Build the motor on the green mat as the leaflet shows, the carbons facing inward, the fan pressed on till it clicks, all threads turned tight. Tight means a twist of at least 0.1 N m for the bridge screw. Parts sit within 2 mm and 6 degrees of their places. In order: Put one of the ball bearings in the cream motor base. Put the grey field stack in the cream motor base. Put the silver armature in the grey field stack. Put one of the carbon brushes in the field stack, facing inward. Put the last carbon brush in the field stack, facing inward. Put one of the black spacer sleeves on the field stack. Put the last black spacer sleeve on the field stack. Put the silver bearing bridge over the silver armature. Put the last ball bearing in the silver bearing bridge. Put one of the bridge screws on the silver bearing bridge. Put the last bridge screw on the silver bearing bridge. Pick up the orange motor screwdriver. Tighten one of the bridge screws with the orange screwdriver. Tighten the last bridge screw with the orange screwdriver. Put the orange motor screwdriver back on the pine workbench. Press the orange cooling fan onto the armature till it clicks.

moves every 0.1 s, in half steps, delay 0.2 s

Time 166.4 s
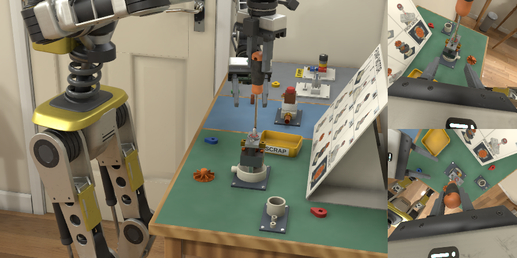C525 R545620597500600499543499410032e484567559 L543651617500561421400499499060e538593728

R500506500500614500500
R500506500501614498500
R500506500503616500500
R500506500503616500500
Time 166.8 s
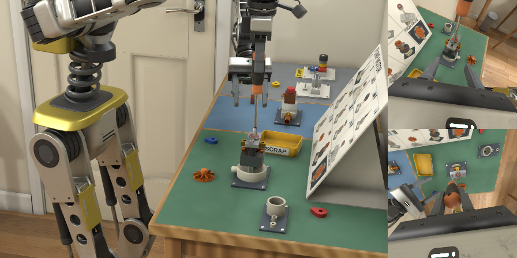C525 R545620597500600499459499409032e483563560 L543651617500561421400499499060e538593728

R500506503500616500500
R500506503500616500500
R500506500501608498500
R500506500501566498500e495486503
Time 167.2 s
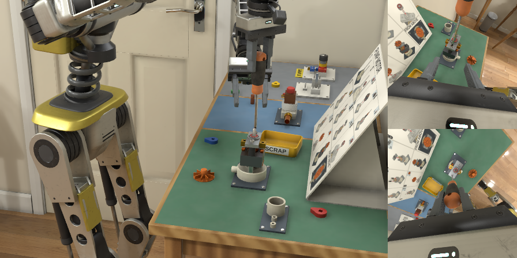C525 R545620597500600499407499463032e482560562 L543651617500561421400499499060e538593728

R500506500501524498500
hold
hold
R503502500502498501500
